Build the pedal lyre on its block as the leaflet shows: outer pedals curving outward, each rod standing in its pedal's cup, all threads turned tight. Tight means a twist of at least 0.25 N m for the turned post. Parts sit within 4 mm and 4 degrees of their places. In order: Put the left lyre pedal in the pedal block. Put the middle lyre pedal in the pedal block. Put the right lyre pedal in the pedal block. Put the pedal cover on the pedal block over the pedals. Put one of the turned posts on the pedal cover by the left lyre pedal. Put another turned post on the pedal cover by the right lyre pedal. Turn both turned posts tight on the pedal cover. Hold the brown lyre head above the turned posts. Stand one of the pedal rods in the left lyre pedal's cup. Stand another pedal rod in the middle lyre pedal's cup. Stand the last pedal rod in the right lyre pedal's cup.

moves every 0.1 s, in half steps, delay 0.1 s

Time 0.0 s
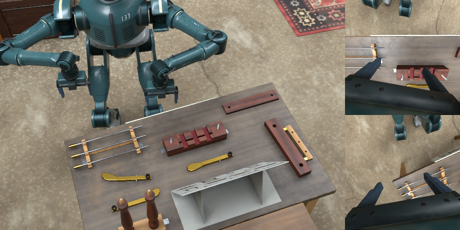C555 R386891550500600500600500509110e315846572 L477896542500600500600500508110e536851588

hold
R500494500 L500494500
R500480500e500482500 L500480500e500482500
R500464500e500464500 L500464500e500464500
R500452500e500452500 L500452500e500452500
R500448500e500452500 L500448500e500452500
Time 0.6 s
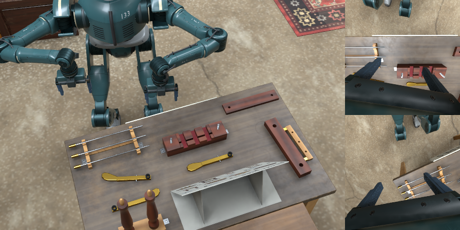C555 R386884550500600500600500509110e315840572 L477889542500600500600500508110e536844588

R500450500e500454500 L500450500e500454500
R500458500e500456500 L500458500e500456500
R500470500e500462500 L500470500e502462501
hold
hold
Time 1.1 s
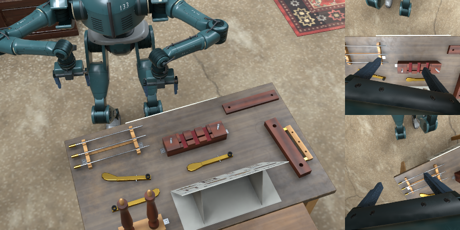C555 R386874550500600500600500509110e315829572 L477879542500600500600500508110e536834588

hold
hold
hold
hold
B504504503
B511509507
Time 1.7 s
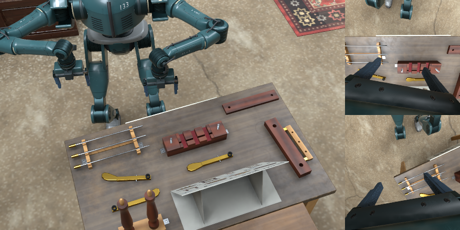C555 R386874550500600500600500509110e316830572 L477879542500600500600500508110e537835588

B519516512
B525522516
B530527520
B535531523
B539535526
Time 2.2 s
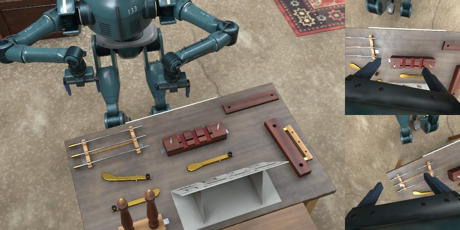C555 R403874537500600500599500515110e334830553 L495879534500600500599500514110e554835583

B541537527
B541537527
B541537527
B539535526
B536532524
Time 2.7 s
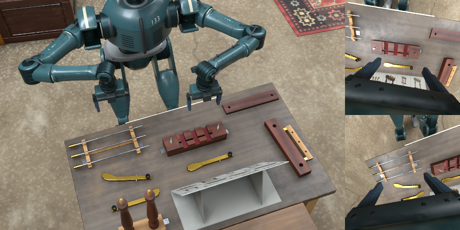C555 R436874517500600500597500525110e366830525 L528879523500600500597500524110e581835577

B532528521
B527524518
B520518514
B513512509
B506505504
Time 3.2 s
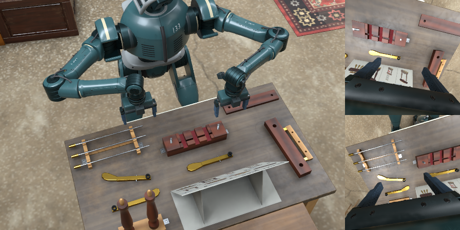C555 R460874505500600500595500531110e386830510 L550880517499600500595501530110e598835575

hold
hold
hold
hold
hold
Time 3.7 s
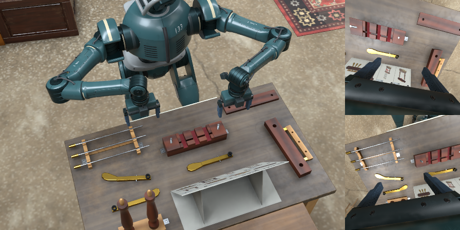C555 R461874504500600500595500531110e386830510 L551880517500600500595500530110e598835575

E487507
E466519
E446531
E443532
E460523
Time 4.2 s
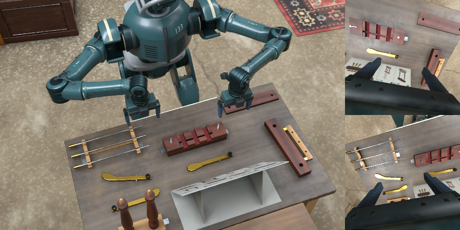C555 R461874504500600500595500531110e386830510 L551879517500600500595500530110e599835575

hold
hold
hold
hold
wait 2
R492514491500514500500 L492516491500514500500
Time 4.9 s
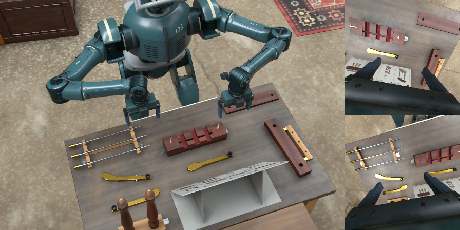C555 R461874504500600500595500531110e386830510 L551879517500600500595500530110e598835575

R485530483500530500460 L481534481500530500460
R472554468500552500460 L464560468500554500460
R461574456500572500460 L453580456500574500460
R455586448500584500460 L445596447500586500460
R452592445500588500460 L442602444500590500460e448540444
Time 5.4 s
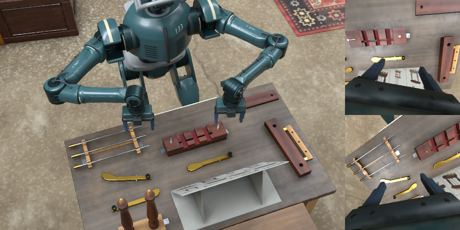C555 R454887497500600500599500488083e380837513 L543894509500600501599500486081e591843564

R452592445500590500460 L442604444498592499461e440542443
R450592445500592500500 L442602444498594499500e433544445
R450592445498592499500 L443600447498590499500e430546451
R452592445498590499500 L447592450497582501500e433540460
R454588448498586499500 L460570462497564501500
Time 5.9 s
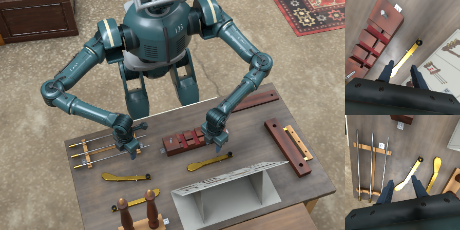C555 R441912482500600500558500419039e376845517 L528921495500600501557500418038e574854550

R459580451500580500500 L475544473498542499500
R470560463500562500500 L488522486498520499500
R479540474498540499500
R489518488498520499500
L499500502500500500500
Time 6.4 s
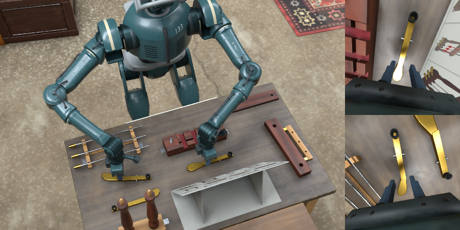C555 R432929472500600500506500400039e376851517 L523929490500600500533500406038e569857548

hold
L500500500
R500500500
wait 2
R502506501
R501514503
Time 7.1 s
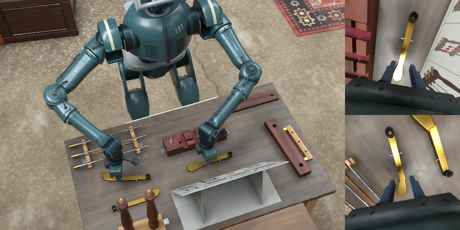C555 R432929472500600500505500400039e376851517 L523929490500600500533500406038e568857548

R503526503
R501534503
R502538501
R500536500
R500528500e511504493
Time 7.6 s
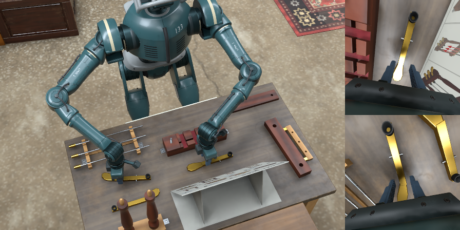C555 R433938473500600500505500400039e378854516 L523929490500600500533500406038e568857548

R500518500e506500495
R501508498
hold
R500500500500498500461
hold
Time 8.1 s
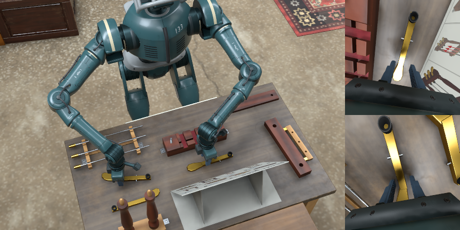C555 R433940473500600500505500400035e379854516 L523929490500600500533500406038e569857548

R500500500500500500500
hold
hold
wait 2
R500494500
R500486500
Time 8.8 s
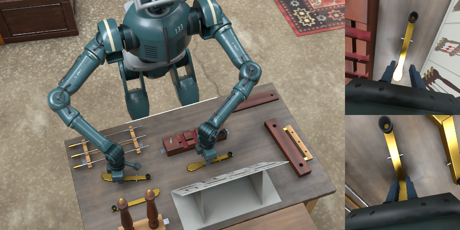C555 R433940473500600500506500400018e379854516 L523929490500600500533500406038e569857548

R500470500
R502458501
R502450501
R501452498
R500464500
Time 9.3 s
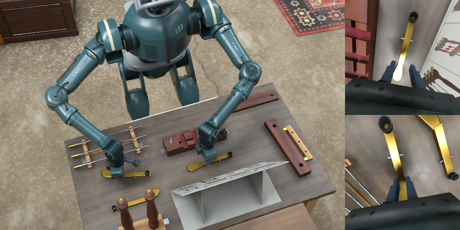C555 R433930473500600500505500400018e377851517 L523929490500600500533500406038e569857548

R500476500
hold
hold
hold
R512488510500508500500
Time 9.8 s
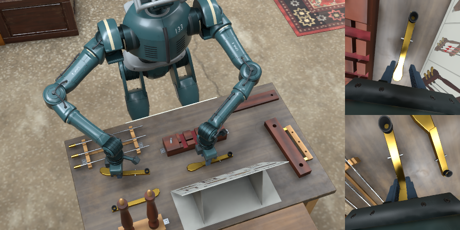C555 R433928473500600500505500400018e376850517 L523929490500600500533500406038e569857548

R524476522500520500500
R540460540500538500500
R548450553500554500500
R545442564501566498500
R537442570503572499500
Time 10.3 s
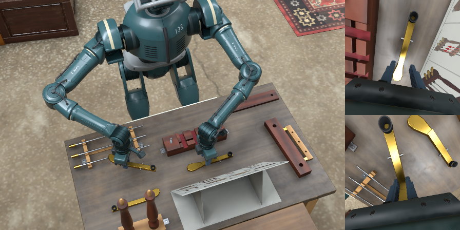C555 R442918484500600500467500406018e376848517 L523929490500600500533500406038e569857548

R532446573502574501500
R530456577502572501500
R542470580500566500500e514494490
R556484581500558500500e533500477
R575496574500546500500e558508462
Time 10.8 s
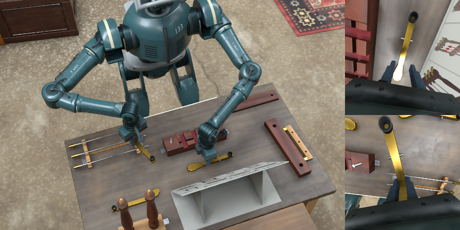C555 R453908504500600500418500443018e379846515 L523929490500600500533500406038e568857548

R586506565500534500500e581516454
R595510557500524500500
R599512552501518498500
R602514549501512498500
R603514545500510500500
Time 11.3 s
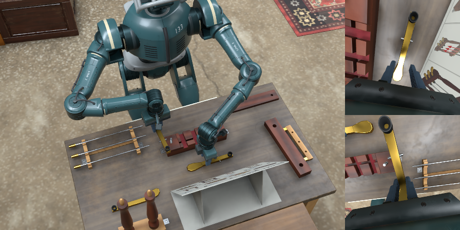C555 R478911520500600500408500462018e404852504 L523929490500600500533500406038e568857548

R604514541498508499500
R606516542498506499500
R605516539499506497500
R606516537501504498500
R600516536500504500500
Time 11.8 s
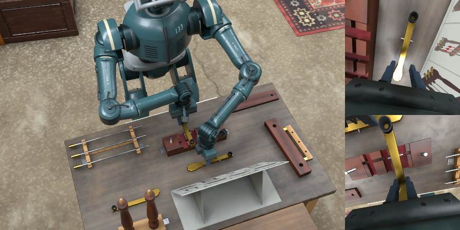C555 R506916531500600500405500468018e435858504 L523929490500600500533500406038e568857548

R591518531
R569522522499502497500
R544526514
R519522506
R506514500
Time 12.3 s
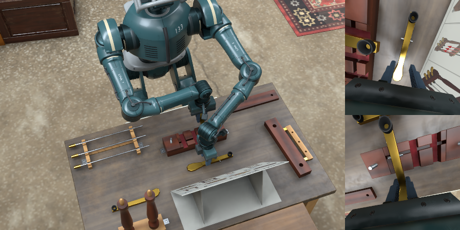C555 R522922537500600500405500469018e451862510 L523929490500600500533500406038e568857548

R499506497
hold
hold
R500498500
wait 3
R502498501
R504502499498498499500
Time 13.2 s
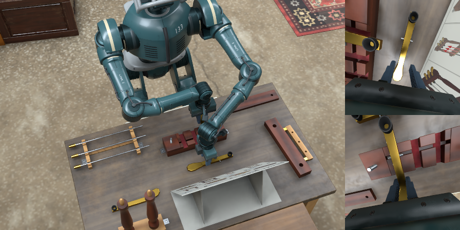C555 R522924537500600500405500469018e451862510 L523929490500600500533500406038e568857548

R506506500
R506512502
R504516501
R500520500
R500520500
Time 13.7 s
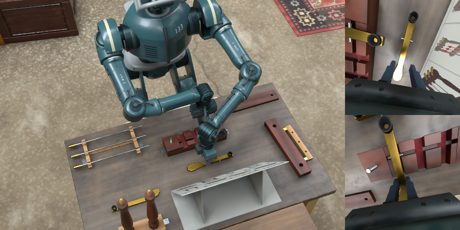C555 R523928537500600499405500469018e452864511 L523929490500600500533500406038e568857548

R500518500
R500512500
R500508500
hold
hold
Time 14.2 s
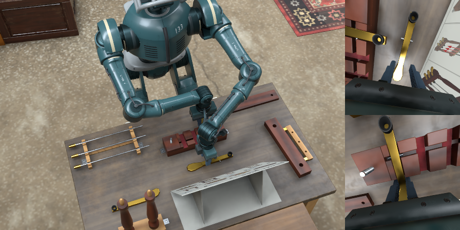C555 R523931537501600499405500468018e452866512 L523929490500600500533500406038e568857548

R500506500499498502514 L499506502
L499514502499502502500
R500502500 L499524502
L499532502500502500500
R500488500 L497534501500502500500
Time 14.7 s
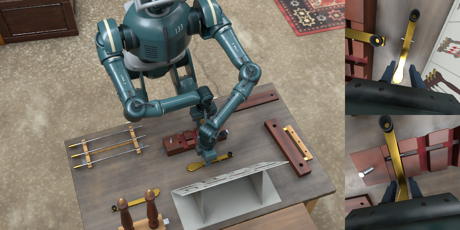C555 R523931537500600499405500468032e452866512 L523934491500600500532500405038e568859548

R498478499 L500534500
R498460499500502500500 L500526500
R494446500 L500518500500500500462
R477434499500508500500
R456434494500518500500
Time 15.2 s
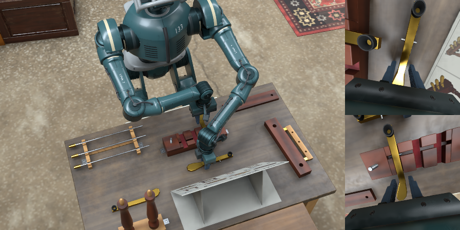C555 R521920537500600499405500470032e450861509 L523939491499600500531500405025e566862549

R429438486500530500500
R409446476502538501506
R401458461502544501500
R400472445502546501500e388482484
R404488432500548500500e387486494
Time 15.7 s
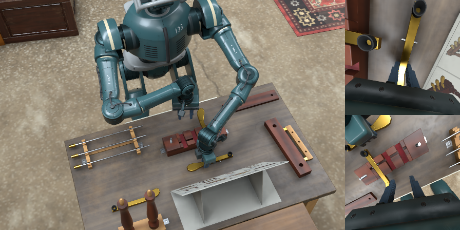C555 R498907528501600499400501504038e427856503 L523939491499600500531500405018e566862549

R411498422500548500500e390490503
R418510413501548503500 L500494500
R426516408501546503500 L500486500
R434524402500544500500 L501470498
R440528399500544500500 L500458500
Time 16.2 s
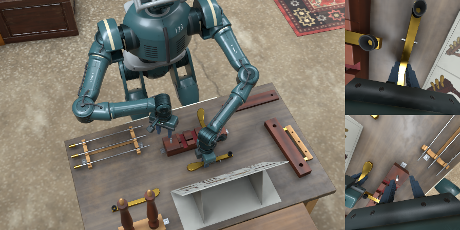C555 R477910505500600500411500546038e402854505 L523937491499600500531500405018e567861549

R445532397500542500500 L500450500
R451532396498542499500 L500452500
R456534394498542499500 L500464500e506476495
R461536391498542499500 L500478500
R465536391500542500500 L500488500
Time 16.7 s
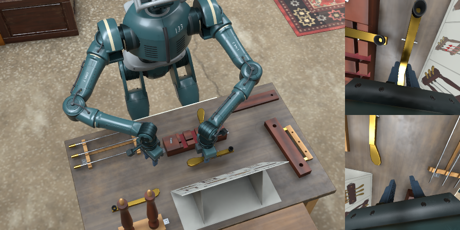C555 R464919476500600500435500576038e396856508 L523928491499600500531500405018e569856548

R470536390500540500500
R474534391498540499500
R479530401498538499500
R486522424498528499500 L500496500
R493514450498518499500
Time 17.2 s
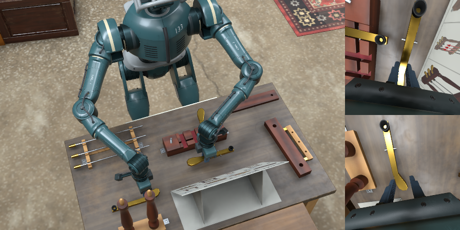C555 R457928451500600501464499593038e408859505 L523927491499600500531500405018e569856548

R498506474496510499500
hold
R503500499
hold
hold
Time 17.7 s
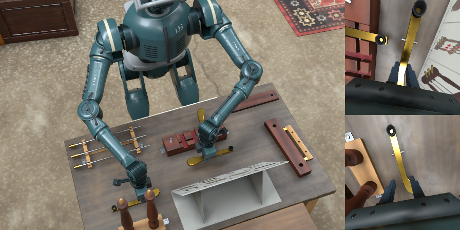C555 R457929447500600500469500595038e410859505 L523927491499600500531500405018e569856548

L498486508501512498500
L495474517501526498500
L490460531500544500500
L484454545500560500500
L479454560500572500500
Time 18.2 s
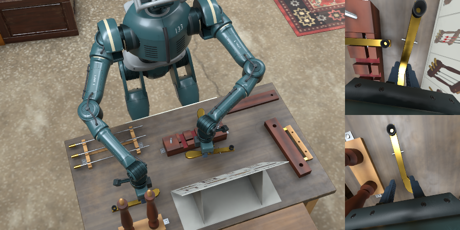C555 R457929447500600500469501595038e410859505 L521920497499600500501500400018e573852550

L476464570501576498500e526474512
L476476576501578498500e522478511
L475486580501578498500e521488513
L474498582503578499500e517496512
L473506580503576499500e512498508
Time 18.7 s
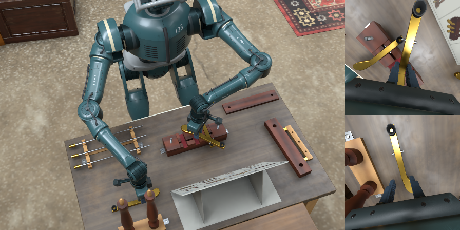C555 R457929447500600500469501595038e410859505 L514915517500600500435500424018e579848553

L472514575500572500500e503502503
L476520570500566500500e501508503
L482526551500550500500e496508499
L488528532500534500500
L495524515500516500500
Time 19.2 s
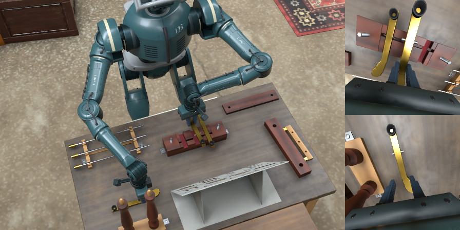C555 R457929447500600500469501595038e410859505 L509921532500600500406500467018e579850554

L498516506
L500506500500500500500
hold
hold
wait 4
L498502499
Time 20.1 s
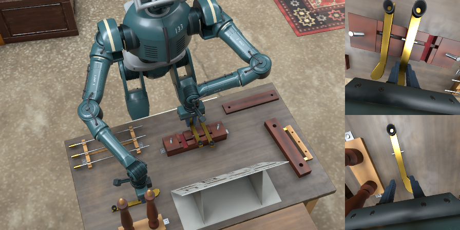C555 R457929447500600500469501595038e410859505 L508924533500600500405500469018e579852554

L498508499
L500514500
L500520500
L500524500
L500524500
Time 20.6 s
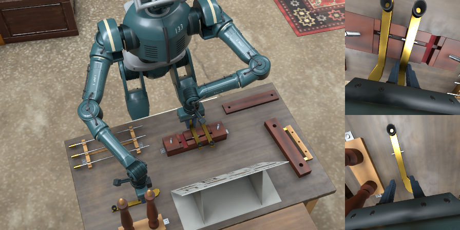C555 R457929447500600500469501595038e410859505 L508929533500600500405500469018e578854554

L500518500
L500510500
L500504500
hold
hold
R497506501 L500506500500500500514
